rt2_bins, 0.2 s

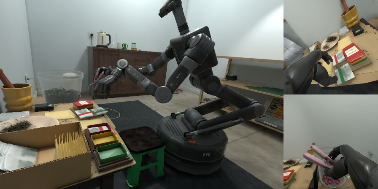R 751 -178 161, 47 74 -47, 79 -11 61, 36, tips 15 20 124, 24 72 125, 6 70 125, -10 41 61, -22 40 56. L 670 171 104, 13 13 -98, -74 -65 -18, 50, tips 15 -15 124, 24 -79 125, 6 -79 125, -10 -40 66, -22 -39 60. Base. Camera 538 1031 379, -11 -95 -28, -99 9 8

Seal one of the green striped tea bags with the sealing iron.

0 128 128 128 128 128 128 199 128 128 128 128 128 128 128 128 128 128 128 128 128 128 128 128 120 123 127 128 120 123 128 128 128 128 128 128 128 128 128 128 128 128 128 128 128 128 128 128
